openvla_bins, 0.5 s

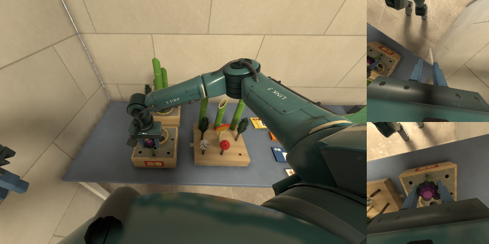R -136 96 563, 0 70 72, -100 0 0, 45. L -350 137 272, 1 70 72, -93 27 -25, 24. Base. Head -22 46. Camera 636, 0 -70 -72

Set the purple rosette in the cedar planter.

128 149 149 128 128 128 102 128 128 128 128 128 128 56 128 128 128 128 128
